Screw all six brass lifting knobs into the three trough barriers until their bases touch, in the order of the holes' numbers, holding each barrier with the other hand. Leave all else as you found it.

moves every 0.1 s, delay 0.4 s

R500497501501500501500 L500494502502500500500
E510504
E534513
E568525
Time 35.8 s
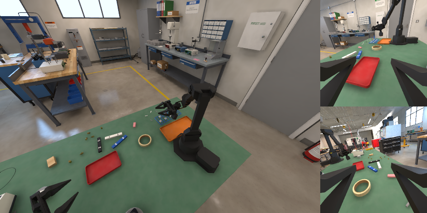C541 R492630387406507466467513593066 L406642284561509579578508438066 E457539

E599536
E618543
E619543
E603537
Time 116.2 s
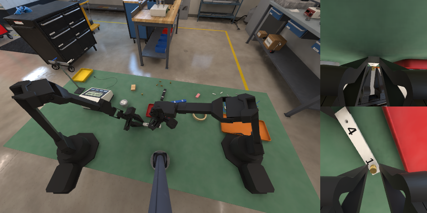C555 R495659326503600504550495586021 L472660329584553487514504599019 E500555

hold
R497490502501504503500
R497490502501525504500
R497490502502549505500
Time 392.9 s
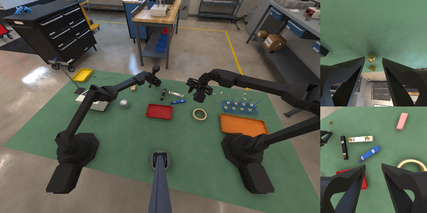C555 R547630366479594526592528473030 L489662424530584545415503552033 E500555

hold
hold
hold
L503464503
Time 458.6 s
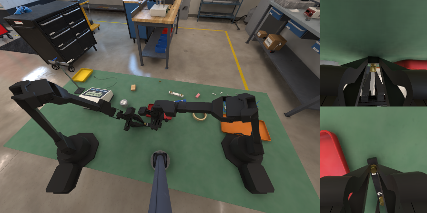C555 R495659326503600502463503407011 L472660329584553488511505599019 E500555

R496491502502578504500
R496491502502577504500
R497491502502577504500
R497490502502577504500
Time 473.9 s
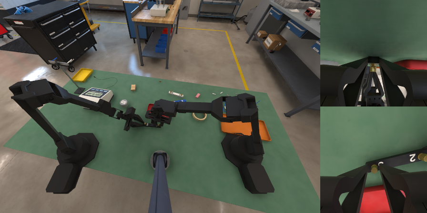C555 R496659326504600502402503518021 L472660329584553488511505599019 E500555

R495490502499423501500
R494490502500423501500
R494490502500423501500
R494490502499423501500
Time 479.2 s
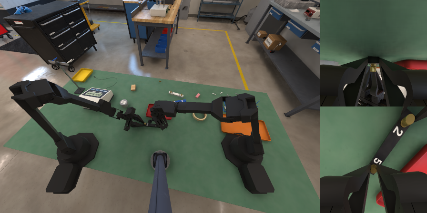C555 R495659326503600502460499592011 L472660329584553488511505599019 E500555

R496490502501502503510
hold
hold
hold
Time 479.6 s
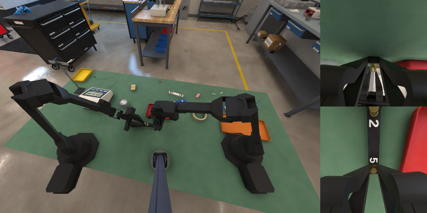C555 R495659326503600502504498600011 L472660329584553488511505599019 E500555

hold
hold
L500500500501500501519
hold
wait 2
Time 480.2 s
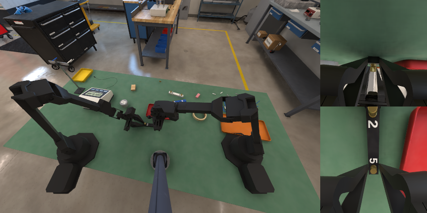C555 R495659326503600502505498600021 L472660329584553488511505599019 E500555

hold
hold
hold
hold
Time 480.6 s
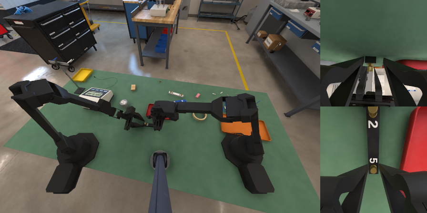C555 R495659326503600502505498600021 L472660330584553490509504599037 E500555

R496481502501499504505
R495472502501495505509
R501466503501485504500 L502495495501503500500
R507461506501474504500 L503490496501502499500
R514460514502467505500 L505484499502502500500
R520461525503466506500 L508477501502501501500
R527459539504473508500 L509476501503501507500
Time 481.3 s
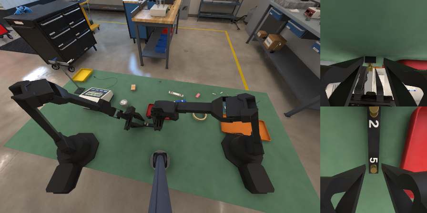C555 R495659326503600502502498600030 L472660330584553490509504599037 E500555

R533457549505481510500 L509477500503502513500
R540457555507487511500 L508482498505503519500
R545458556508490511500 L507486499507503522503
R549460553509491510500 L506488501508504522500
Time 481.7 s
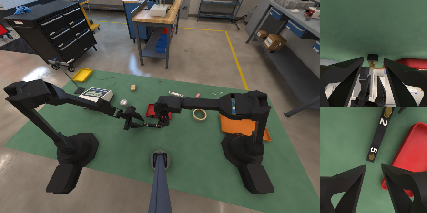C555 R500651329500600503466497594030 L472658329582556488510506599038 E500555

R553463549510491510500 L505489502509504522500
R557465545512491509500 L504492503509504523500
R559467541513491508500 L503494504509503524500
R560469535514491507500 L503494505509503520500
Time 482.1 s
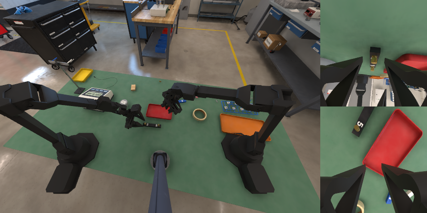C555 R512642345491599508450489586030 L473656328567573487508510599041 E500555

R558471530514492505500 L503495506508503516500
R549475522512494504500 L503494507506502509500
R538479515510496503500
R523484508507497503500
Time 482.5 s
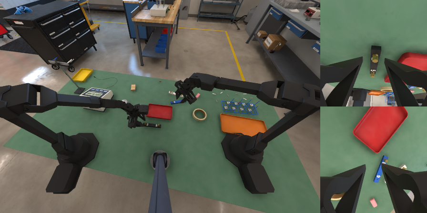C555 R530635359483597516442477578030 L472657327544589490506508599041 E500555

hold
hold
hold
L505498500501500499500
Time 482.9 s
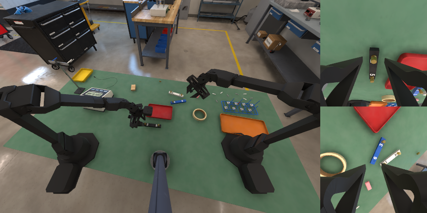C555 R545630366479595525438467571030 L471657328533594494507504600041 E500555

L503503499501501499495
L504507499
L503511498500501499494
L502511498
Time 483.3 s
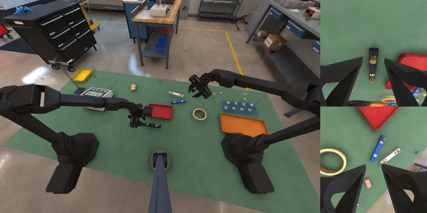C555 R547630366479594526437466570030 L471657328532594494507504600041 E500555

L502509498
hold
L503501499
hold
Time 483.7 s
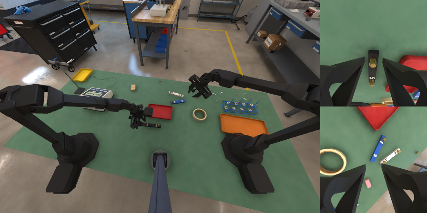C555 R547630366479594526437466570030 L472660328532595494508504600034 E500555

hold
L502498499501501499466
hold
hold
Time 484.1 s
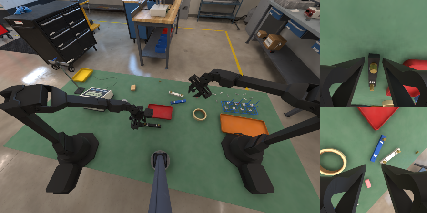C555 R547630366479594526437466570030 L472662328532595494508504600034 E500555

hold
hold
hold
hold
hold
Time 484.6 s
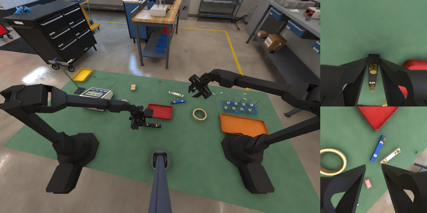C555 R547630366479594526437466570030 L472662328532595494508504600020 E500555

R500490502504493500500 L503485503501500497500
R500490502506485497500 L504474507502499496500
R500490501509471493500 L503460509502498496500
R500490501512459490500 L505450514503495496500
R499490500514448487500 L512449522503490497500
R498490500516442485500 L521454531502485498500
R498490499516439484500 L531459543503478499500
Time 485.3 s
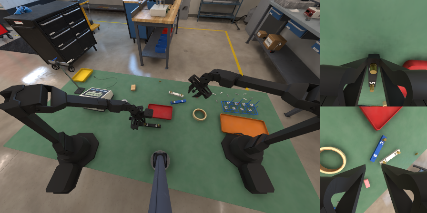C555 R547630366479594526432466565030 L471662328532595493508505600019 E500555

R498491499517438484500 L539463553503472498500
R498491498516437483500 L542470560503467499500
R497491498517437483500 L543474564503464499500
R497491498516437483500 L542479568503460499500
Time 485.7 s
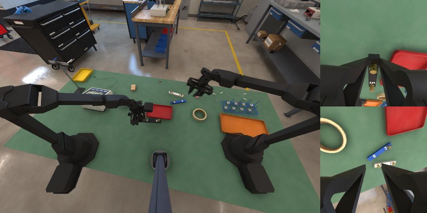C555 R547630366479594526405474516030 L473651332532595496499504600019 E500555

R497491499516437484500 L541485570504457499500
R498491499515440485500 L537492572504453499500
R498492500514445486500 L531500570504451499500
R498491500512456489500 L523510566504451499500
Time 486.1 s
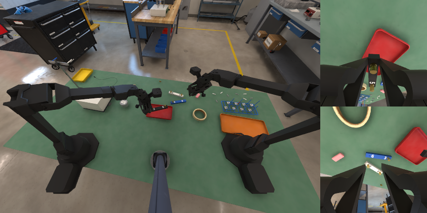C555 R547630366479594526416497446030 L484643348530595508465503593019 E500555

R498491500509469493500 L514519559505455499500
R498491500506482497500 L508526547505465499500
L505528535504477498500
R498491500503496501500 L503527522503488498500
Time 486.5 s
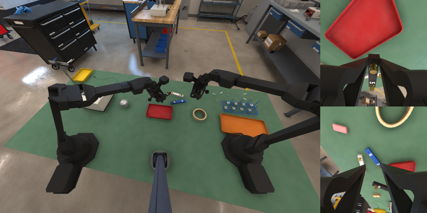C555 R547630366479594526472520406030 L496644368520595522423502564019 E500555

L501522513502494499500
L502512509
L502503507502499498500
hold
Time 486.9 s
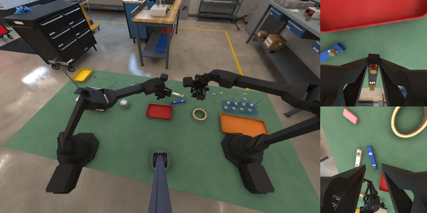C555 R547630366480594526500527404030 L499655383507595530403499525019 E500555

hold
hold
L500498503
L500498503501499499523
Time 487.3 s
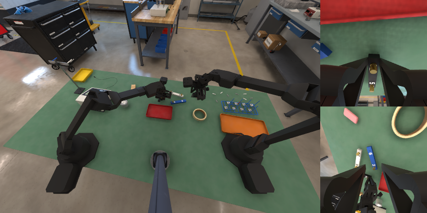C555 R547630366479594526501527404030 L499663385505595531402498521019 E500555

hold
hold
hold
hold
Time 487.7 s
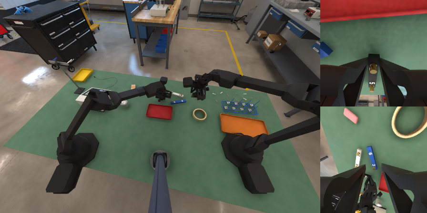C555 R547630366479594526501527404030 L499663385506595532402499521020 E500555

hold
L509477499502501496500
L512459499504501494500
L510444504505501494500
L507430513508502492497
L504424531513503490500
L501429548517503488495
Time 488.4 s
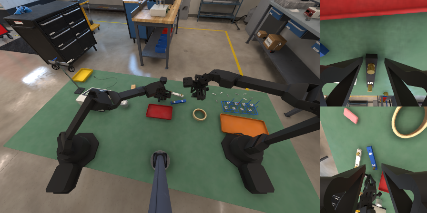C555 R547630366480594526501527404030 L498663386505595532402498520041 E500555

L496445565521504488500
L493461574523505488500
L491473578525507489500
L490484577527509489500
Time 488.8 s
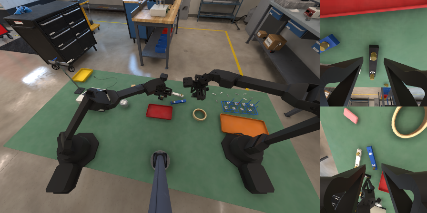C555 R547630366480594526501527404030 L500654387508594534403500523039 E500555

L489500572526510491500
L489512565525511492497
L491513552521509493500
L494509537516508494500
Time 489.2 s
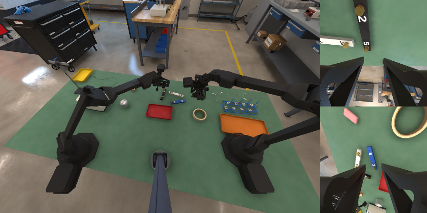C555 R547630366480594526501527404030 L498645406519583552404504529036 E500555

L497501521510505496500
L501495510506503497500
hold
hold
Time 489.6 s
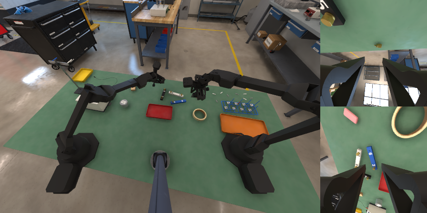C555 R547630366480594526501527404030 L494650427532566568408503540033 E500555

hold
hold
L503494501
L505498501502500498503
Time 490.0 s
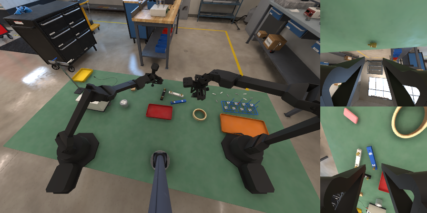C555 R547630366480594526501527404030 L493653432536560571410503544033 E500555

L507502503503501498500
L509502506504501497497
L509501510
L508498514503500497500
L506494514503500498500
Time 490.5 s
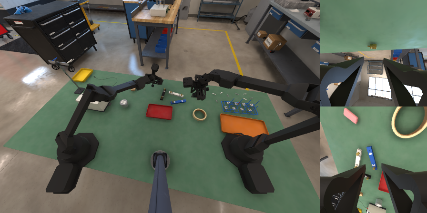C555 R547630366480594526501527404030 L493654432536560571410503543036 E500555

L504491513
L502488511
hold
hold
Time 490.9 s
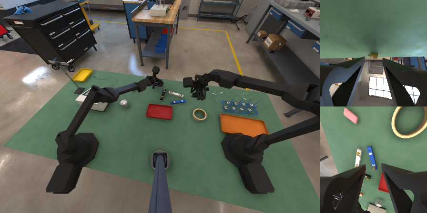C555 R547630366480594526501527404030 L495660433537559571410503544033 E500555

hold
L502483508
hold
L502484509
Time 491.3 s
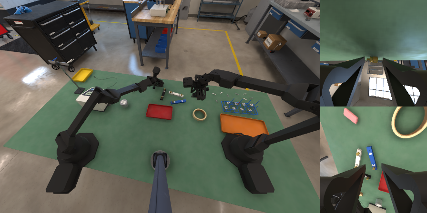C555 R547630366480594526501527404030 L496662435537560571410502544033 E500555

L502485509
hold
hold
hold
hold
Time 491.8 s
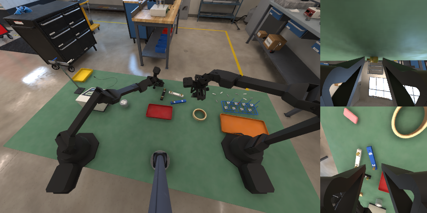C555 R547630366480594526501527404030 L496662435537560571410502544033 E500555

L500483506502499498466
hold
hold
hold
L501484506503500498500
